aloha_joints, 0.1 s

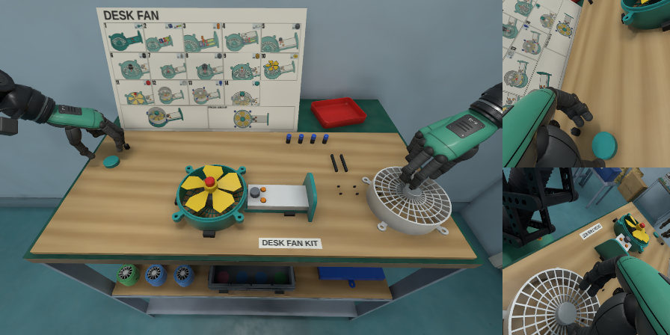R joints 47 64 -27 89 107 -104 -88, 438 -349 110, 1 1 -100, -31 95 0, 44, tips 15 17 124, 24 77 126, 7 76 125, -10 40 66, -21 39 59. L joints 79 64 -75 68 117 -66 -67, 567 381 60, 0 0 -100, -49 87 0, 51, tips 14 -14 125, 23 -80 126, 6 -80 126, -10 -40 66, -22 -39 59. Torso joints 222. Base. Head 0 40. Camera 149 0 469, 66 0 -75, 0 -100 0
[1.379, 1.110, -1.314, 1.180, 2.045, -1.154, -1.163, 0.53, 0.014, -0.014, 0.125, 0.023, -0.080, 0.126, 0.006, -0.080, 0.126, -0.010, -0.040, 0.066, -0.022, -0.039, 0.059, 0.818, 1.116, -0.476, 1.548, 1.872, -1.817, -1.544, 0.46, 0.015, 0.017, 0.124, 0.024, 0.077, 0.126, 0.007, 0.076, 0.125, -0.010, 0.040, 0.066, -0.021, 0.039, 0.059, 0.222, 0.000, 0.000, 0.000, 0.003, 0.698]

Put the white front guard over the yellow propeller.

[1.379, 1.110, -1.314, 1.180, 2.045, -1.154, -1.163, 0.53, 0.015, -0.014, 0.125, 0.023, -0.080, 0.126, 0.006, -0.080, 0.126, -0.010, -0.040, 0.066, -0.021, -0.039, 0.059, 0.824, 1.105, -0.488, 1.526, 1.855, -1.834, -1.570, 0.47, 0.015, 0.017, 0.124, 0.024, 0.077, 0.126, 0.007, 0.076, 0.125, -0.010, 0.040, 0.066, -0.021, 0.039, 0.059, 0.222, 0.000, 0.000, 0.000, 0.003, 0.698]
